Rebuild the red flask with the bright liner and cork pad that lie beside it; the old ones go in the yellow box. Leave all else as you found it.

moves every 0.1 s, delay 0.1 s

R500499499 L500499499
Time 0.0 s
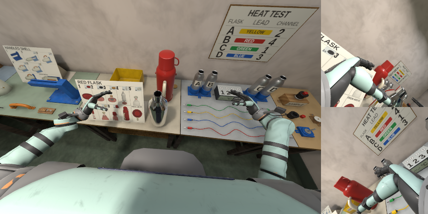C558 R590608330406497535533521592080t513490603i518589604m503590605e592619228 L436606324600493507508503400081t513510603i518411604m503411605e375588232 E504556

L500498501
L499494508502497501500
L498488519504492503500e500501508
L497482530505488504500e498498514
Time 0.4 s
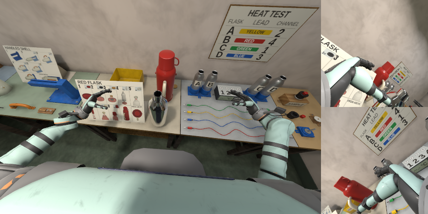C558 R590608330406497535533521592080t513490603i518589604m503590605e592619228 L435605327599494511511506401081t513510603i518411604m503411605e375588233 E504556

L495477538505485506500e499499519
L495475544504483508500e499499522
L496474545501483511500e499497526
L500476542496485514500
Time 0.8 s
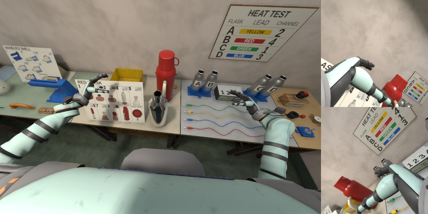C558 R590608330406497535533521592080t513490603i518589604m503590605e592619228 L433595345594503533532514406081t513510603i518411604m503410605e374587241 E504556

L505480535492489517500e500493529
L510485525489495520500e500491529
L516489513487503523500e501488529
L521490501487510524500e501486527
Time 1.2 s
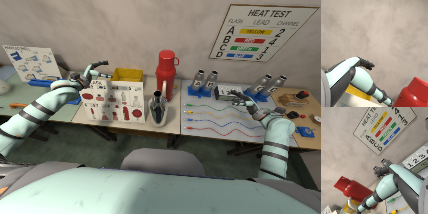C558 R590608330406497535533522592080t513490603i518589604m503590605e592619228 L435589360585533540539512409081t513510603i518411604m503410605e374583254 E504556

L522491490487515524500e500484525
L520492482489518522500e499483521
L516492479492519519500e499483517
L512492479494518516500e500485514
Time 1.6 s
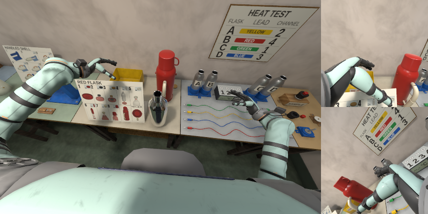C558 R590609330406497535533522592080t513490603i518589604m503590605e591619228 L444587354574566513513505401081t513510603i518411604m503410605e374577264 E504556

R500498499 L508493482496515512500e500489510
L505495488497510507500e500493507
hold
L500498498
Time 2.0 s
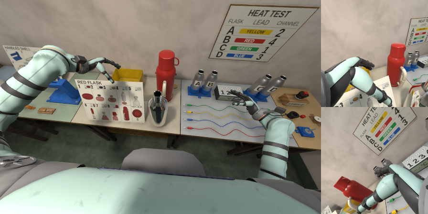C558 R590608330406497535533522592080t513490603i518589604m503590605e592619228 L447586347564577496493500400081t513510603i518411604m503410605e374573269 E504556

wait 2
L500498499
hold
L500498499
L500497498
hold
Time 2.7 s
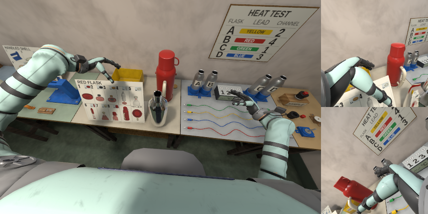C558 R590608330406497535533522592080t513490603i518589604m503590605e592619228 L447585347564577496493500400081t513510603i518411604m503410605e374572269 E504556

hold
hold
B505501492
B515501476
B525502459
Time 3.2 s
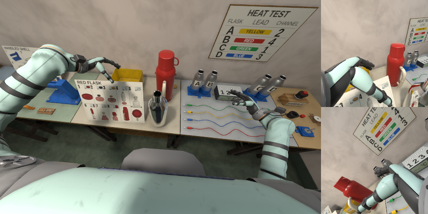C558 R590608330406497535533521592080t513490603i518589604m503590605e591619228 L447585347564577496493500400081t513510603i518411604m503410605e374572271 E504556

B532503448
B535503443
B534502445
B527502455
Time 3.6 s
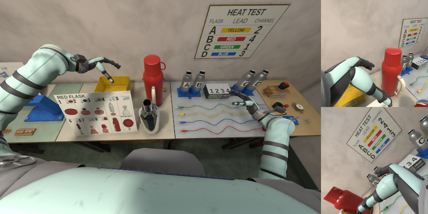C558 R590608330406497535533522592080t513490603i518589604m503590605e592619228 L447585347564576495493500400081t513510603i518411604m503410605e374572269 E504556

B517501471
hold
hold
hold
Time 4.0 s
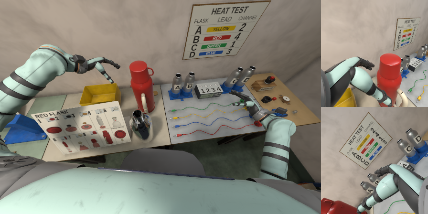C559 R590609328406497535533522592080t513490603i518589604m503590605e591619224 L447586346564577495493499400081t513510603i518411604m503410605e373571266 E504556

hold
hold
hold
hold
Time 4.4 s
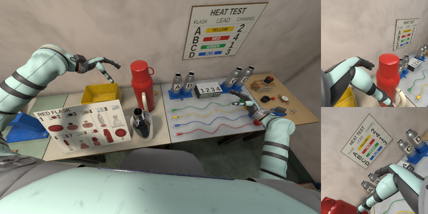C558 R590608330406497535533521592080t513490603i518589604m503590605e592619229 L447585347564576496493500400081t513510603i518411604m503410605e374572270 E504556

hold
hold
hold
E504498
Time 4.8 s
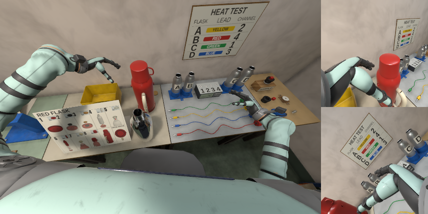C558 R590608330406497535533521592080t513490603i518589604m503590605e592619228 L447585347564577496493500400081t513510603i518411604m503410605e373572269 E504556

E523488
E549474
E568464
E567464
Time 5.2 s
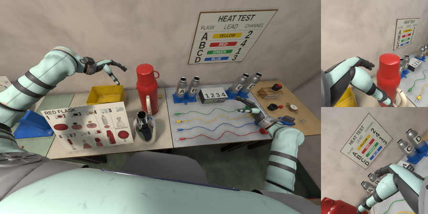C556 R598609321410497543541522589080t513490603i518589604m503590605e591620219 L457586351564577490485500401081t513510603i518411604m503410605e377573279 E509554

E546476
hold
hold
hold
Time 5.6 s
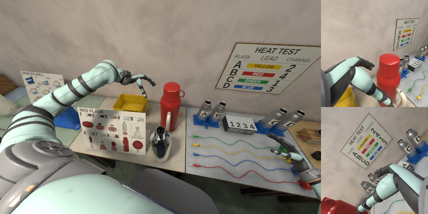C549 R616611295422497562560521577080t513490603i518589604m503590605e586622197 L486588356560577476462500407081t513510603i518411604m503410605e392575305 E522547

hold
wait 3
Lt500503499i500496498m500498499
Lt500510495i500489494m500493496
Lt498515491i500484490m500487492
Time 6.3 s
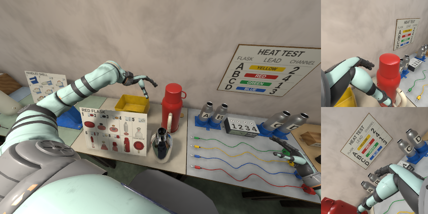C548 R617612293422497563561522576080t513490603i518589604m503590605e585622196 L487589356559577475462500408081t513512603i518410604m503409605e392575306 E523546

Lt500516488i500483488m500486491
Lt500511490i500487490m500487490
Li500492492m500491493
Li500496496
